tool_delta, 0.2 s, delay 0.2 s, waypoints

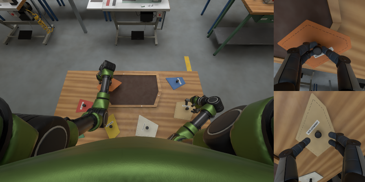R 421 849 235, 3 100 -4, 62 -5 -78, 48, tips 0 -33 145, 12 32 146, -12 32 146. L -260 839 437, 1 100 -1, -99 0 -17, 7, tips 0 11 145, 12 -14 146, -12 -12 146. Base. Head 0 66. Camera 1781, 0 91 41, 100 0 0

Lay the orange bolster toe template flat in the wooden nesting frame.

R500500500500500500501t500500500i500500500m500500500 L589455501507501586493t500491496i500508497m500505498 B500500500 E501500
